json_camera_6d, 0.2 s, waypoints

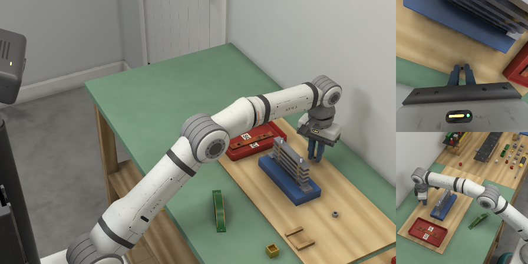R 335 69 1731, 0 79 62, -82 -35 45, 13. Base. Camera 1154, -1 -79 -62
{"arm": {"position": [0.335, 0.069, 1.731], "rotation": [-0.565, 0.510, -0.648, -0.825, -0.346, 0.447], "gripper": 0.013}, "base": [0.000, 0.000, 0.000]}

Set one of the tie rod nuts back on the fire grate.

{"arm": {"position": [0.328, 0.053, 1.716], "rotation": [-0.423, 0.559, -0.713, -0.906, -0.258, 0.335], "gripper": 0.000}, "base": [0.000, 0.000, 0.000]}
